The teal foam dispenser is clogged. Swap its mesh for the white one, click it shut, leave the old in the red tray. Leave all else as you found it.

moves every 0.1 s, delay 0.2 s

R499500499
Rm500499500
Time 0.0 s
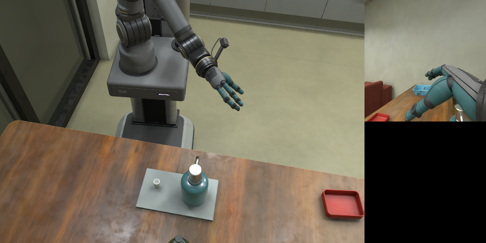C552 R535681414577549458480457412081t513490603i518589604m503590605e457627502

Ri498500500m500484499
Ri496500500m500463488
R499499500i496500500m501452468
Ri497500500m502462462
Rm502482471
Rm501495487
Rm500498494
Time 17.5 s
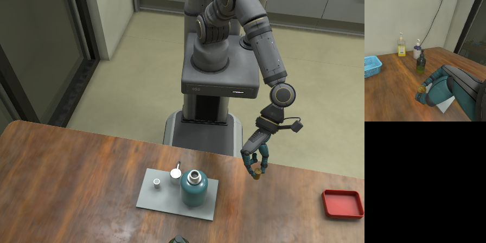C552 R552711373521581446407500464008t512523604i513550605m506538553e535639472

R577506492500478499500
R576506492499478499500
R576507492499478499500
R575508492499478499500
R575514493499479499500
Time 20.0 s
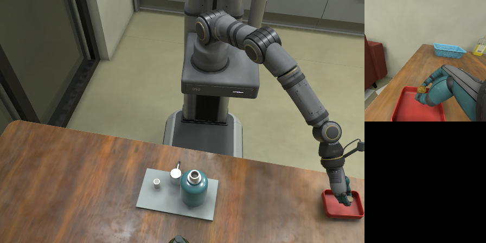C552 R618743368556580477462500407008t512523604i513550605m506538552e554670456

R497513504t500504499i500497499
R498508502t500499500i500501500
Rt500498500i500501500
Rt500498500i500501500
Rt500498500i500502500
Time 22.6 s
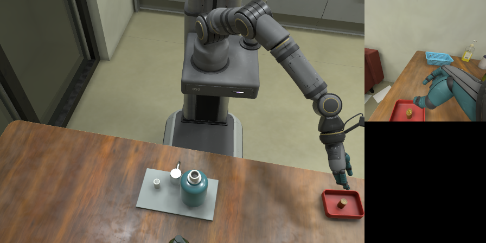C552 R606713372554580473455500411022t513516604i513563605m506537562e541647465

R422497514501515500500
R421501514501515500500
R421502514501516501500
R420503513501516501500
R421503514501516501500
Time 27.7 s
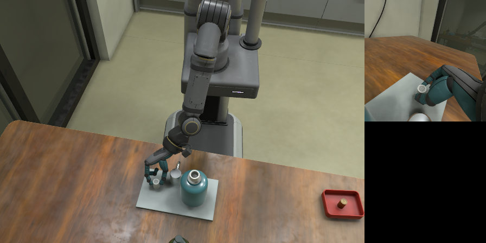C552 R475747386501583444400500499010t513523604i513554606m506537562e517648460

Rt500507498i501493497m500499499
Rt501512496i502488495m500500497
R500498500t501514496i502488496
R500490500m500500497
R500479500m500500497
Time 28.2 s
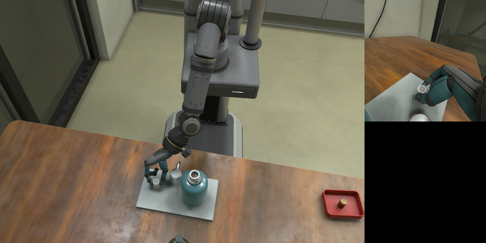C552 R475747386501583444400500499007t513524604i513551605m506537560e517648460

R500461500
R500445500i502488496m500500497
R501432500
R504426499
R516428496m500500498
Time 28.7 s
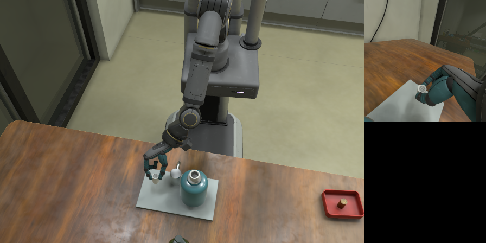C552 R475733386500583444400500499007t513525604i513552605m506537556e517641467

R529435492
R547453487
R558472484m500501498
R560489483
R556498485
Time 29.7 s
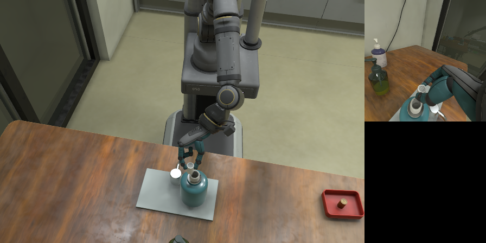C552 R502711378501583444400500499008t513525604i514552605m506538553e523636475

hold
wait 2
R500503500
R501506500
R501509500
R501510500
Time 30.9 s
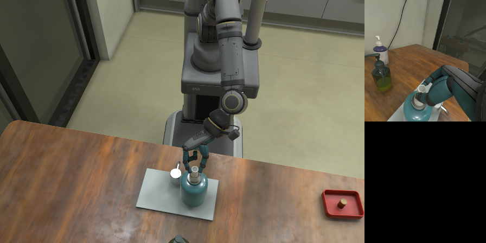C552 R504716378501583444400500499008t513525604i514552605m506538553e524637473

Rt500499500i500501500
R500503500i500501500
Rt500498500i500502500
Rt500498500i500502500
Rt500496500i500504500
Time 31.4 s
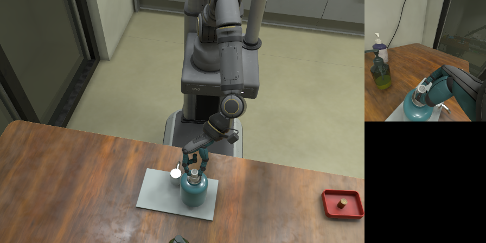C552 R504719378501583444400500499010t513523604i513554605m506538553e524638472

hold
Rt500498500i500503500m500500501
R499498500t500498500i500503500m500499504
R499491502t500493500i500508500m500498506
R497483507t500487500i500513500m500498506
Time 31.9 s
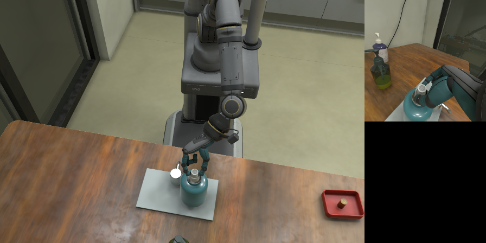C552 R504719378501583444400500499016t513520604i513558605m506538554e524638472

R491478519m499500506
R482478532
R471488545
R464502551
R466523547m500500501
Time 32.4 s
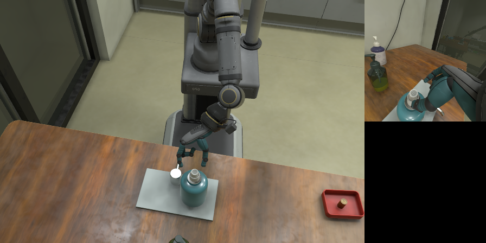C552 R500712385501582443400500499034t513507604i513571605m505537561e523633480

R472540538
R481549526
R489549515
R495542508
R498532503
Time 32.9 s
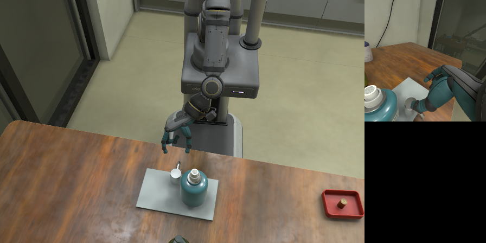C552 R490724399501582443400500499035t513507604i513571605m505537562e521632483

R499520501
R500510500
hold
hold
hold
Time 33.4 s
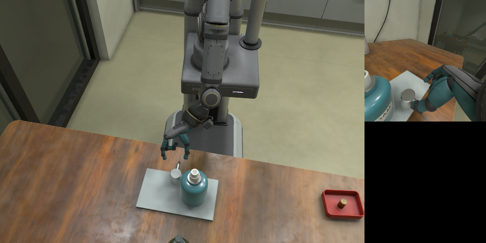C552 R490733400501583444400500499035t513507604i513571605m505537562e521634477

R499508494t500501500i499500500
R499517488
R499526482e504518471
R500530479
R500528481
R500523484t500504500i500497500
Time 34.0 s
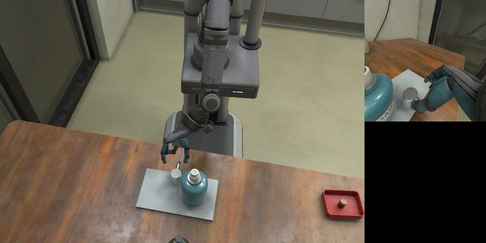C552 R490738396501583444400500499034t513507604i512571605m505537562e522639470

R499516490t500506500i500495500
R499509494i500495500
R499504497t500505500i500495500
Rt500504500i500495500
R500500499i500495500
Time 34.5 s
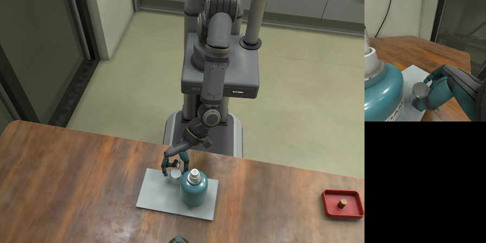C552 R490745392501583444400500499027t513512604i512567605m505537562e522643464

Rt500504500i500495500
Ri501500500
Rt500502500i501497500
Rt500506500i501492499m500500498
Rt501509499i501488498m500500497
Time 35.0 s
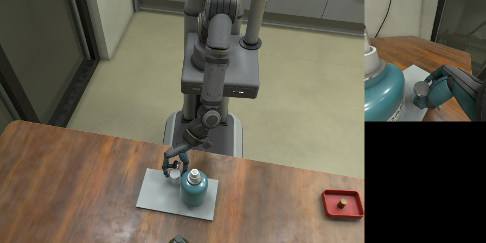C552 R490745391501583444400500499022t513516604i513564605m505537562e522644464

hold
Rt501512498i501488498m500500497
R499499500
R499492500m500500497
R499482500
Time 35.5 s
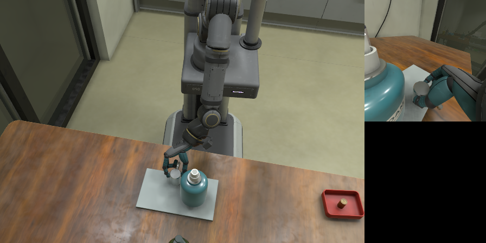C552 R490745391501583444400500499020t513516604i513560605m505537559e522644464

R500466500
R500452500m500500498
R500440500
R500434499
R503431497m500500498
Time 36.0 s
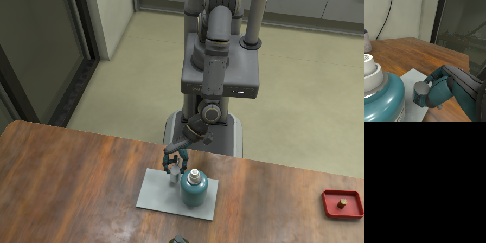C552 R490735391501583444400500499018t513518604i513559605m505537556e522637472

R508432492
R517440483
R525452475m500501499
R530469470
R531483470
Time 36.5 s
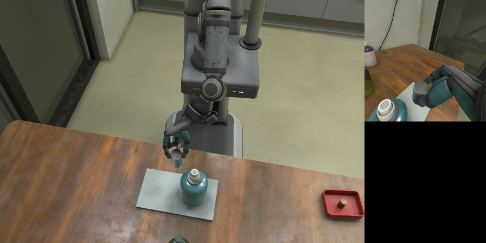C552 R491713390500583444400500499017t513518604i513559605m505537554e521632483

R526494475
R520499481
R512501488
hold
R502500497
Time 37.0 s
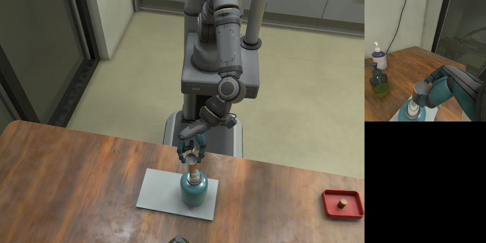C552 R502705379501583444400500499018t513518604i513559605m505538553e523634478

hold
hold
hold
R500503500501500500500t501512497i501489497
R500506500t502519494i502482494
R500510500t502520494i502481494
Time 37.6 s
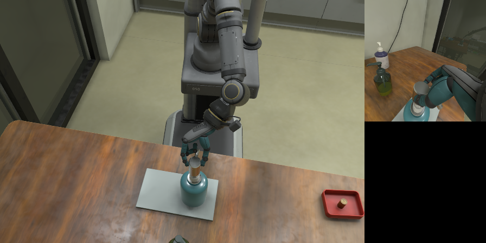C552 R504706378501583444400500499018t513518604i513559605m505538553e523634477

R500513500t502522493i503479493
R500515500t502521494
R500515500
R500515500
R499514500
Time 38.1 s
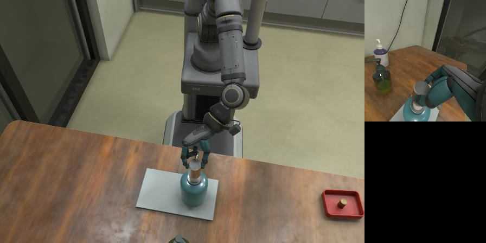C552 R504710378501583445400500499017t513519604i513558605m505538553e524636475

R499513500
R499513500t501519495i502481495
R500514500t501517496i502483496
R500513500t501520495i503480495
R500511500501500500500t501523494i504478493
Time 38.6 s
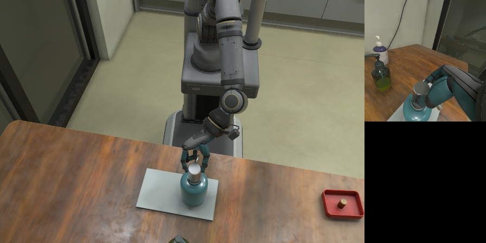C552 R504715378500583444400500499019t514517605i512560606m505538553e524637473

Rt499524493i503476492
R499503499
R499498499
R499498499
hold
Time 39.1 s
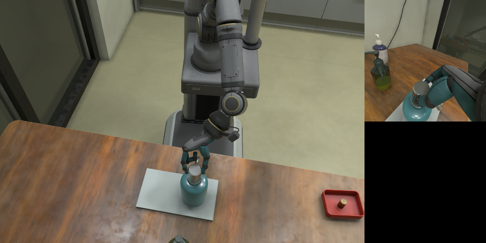C552 R504716378500583445400500499020t514517605i512560605m505538553e524637473

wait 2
Rt501519496i503483496
R499501500t500506499i501494499
R499502500t500499500i500501500
Rt500499500i500501500
Rt500499500i500502500
Rt500498500i500502500
Rt500495500i500506500m500500501
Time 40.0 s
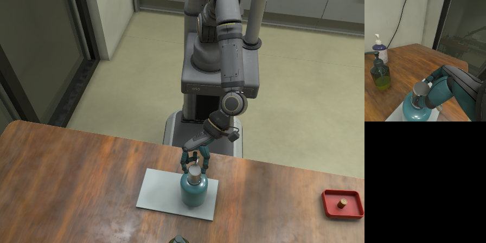C552 R504716378500583445400500499023t513514605i512562606m505538553e524637472

R500498500t499490499i500510499m500499505
R500492504t499487500i500514500m500498506
R500482510i501512500m500499506
R499467519t500494500i501507500m500500505
R499454527
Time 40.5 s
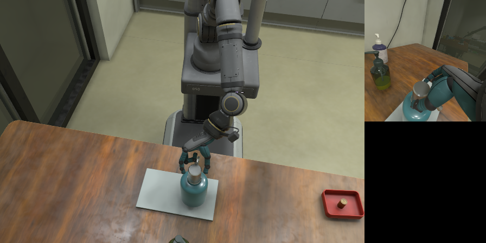C552 R504716378500583445400500499036t513506605i512572605m505537557e524637473

R498446532
R499445533m500500501
R499452529m500500501
R499463522
R499477514
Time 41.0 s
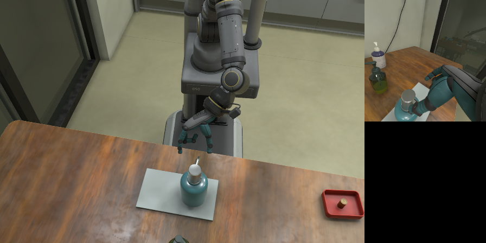C552 R504699388501583444400500499046t513500605i513579605m505537562e523629490

hold
hold
hold
hold
hold
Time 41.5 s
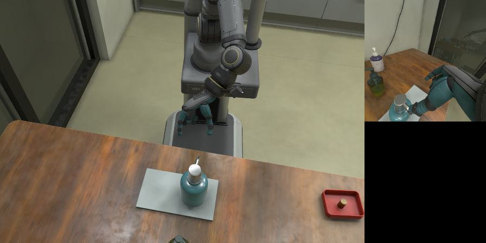C552 R504691393500583445400500499046t513500605i513579605m505537562e523628495

hold
hold
hold
hold
hold
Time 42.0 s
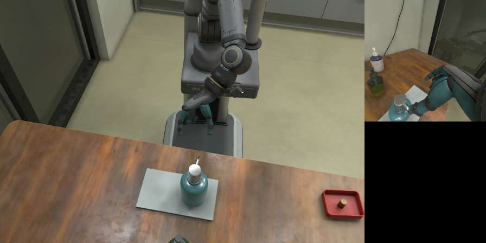C552 R504691393500583445400500499046t513500605i513579605m505537562e523628495

hold
hold
hold
hold
hold
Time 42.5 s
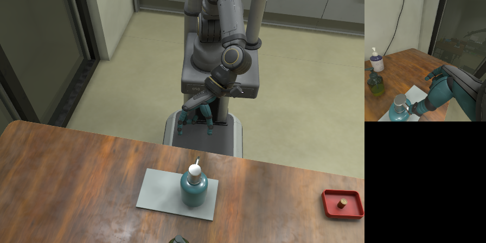C552 R504691393500583445400500499046t513500605i513579605m505537562e523628495

done
